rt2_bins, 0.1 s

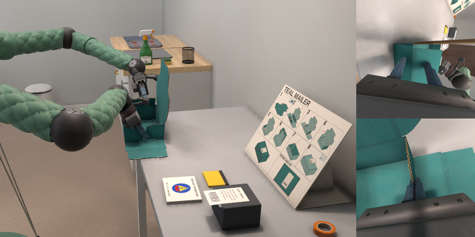R 748 -130 28, 50 -1 -87, -2 -100 0, 3. L 791 115 89, 9 -79 -60, -19 -61 77, 49. Base. Camera 534 -1684 700, 21 91 -36, 98 -22 0

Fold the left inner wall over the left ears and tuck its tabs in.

0 128 128 128 128 128 128 255 127 127 127 144 126 132 140 128 128 128
